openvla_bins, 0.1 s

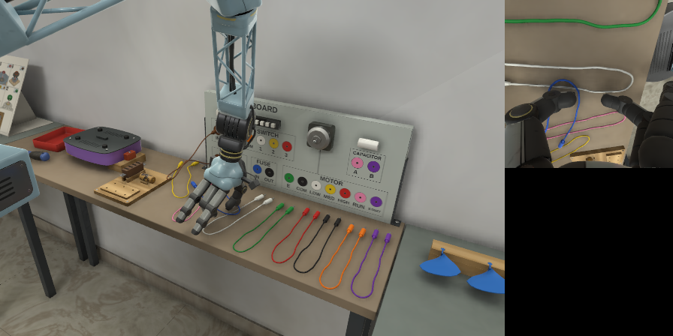R -89 125 1029, -18 87 46, -63 26 -73, 40, tips 0 -33 158, 30 125 157, 0 30 160, -30 125 157. Camera 601, 2 -89 -45

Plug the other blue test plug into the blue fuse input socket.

125 120 130 128 132 130 49 128 130 128 128 128 128 128 126 128 128 128 128
